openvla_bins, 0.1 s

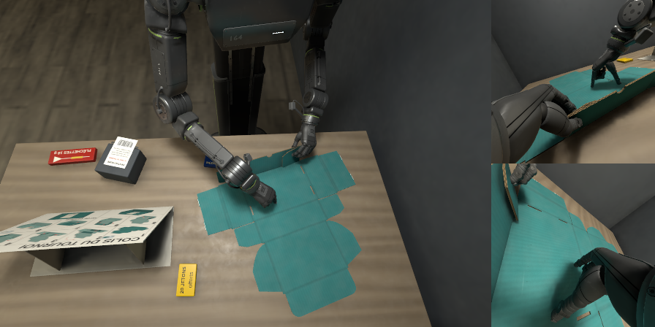R 63 121 843, -5 43 90, 93 34 -11, 55, tips 13 -7 104, 13 85 105, 5 36 62, -9 34 55, -18 33 50. L 179 -41 885, -45 65 61, -22 -74 63, 2, tips 13 -33 103, 16 -48 105, 4 -47 103, -11 -45 102, -24 -46 92. Base. Camera 829, 4 -43 -90

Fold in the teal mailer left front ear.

128 129 131 128 128 128 176 128 128 128 128 128 128 128 128 128 128 128 128 128 128 128 128 128 128 128 128 128 0 127 132 130 128 124 129 128 128 128 127 127 128 128 128 128 128 128 128
